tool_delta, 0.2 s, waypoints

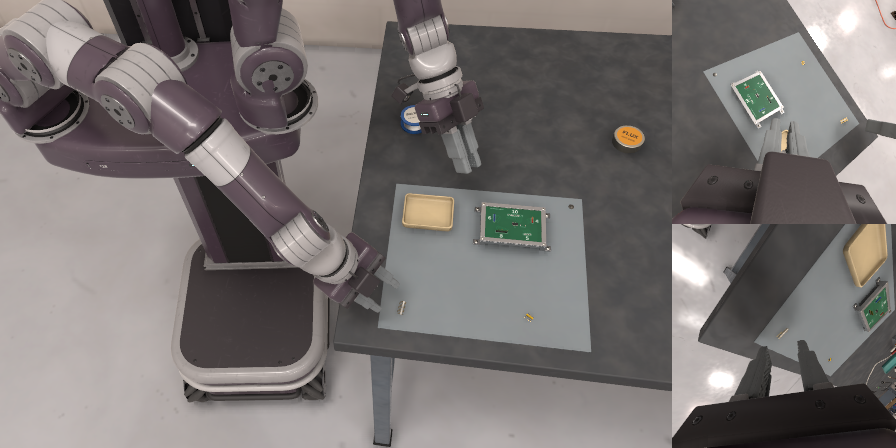R 11 926 485, 47 88 7, 63 -40 67, 37. L 160 845 674, 32 80 -52, -77 -10 -63, 12. Camera 999, -5 83 55, 100 6 0

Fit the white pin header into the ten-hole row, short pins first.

R489513527509496470500 L500500500
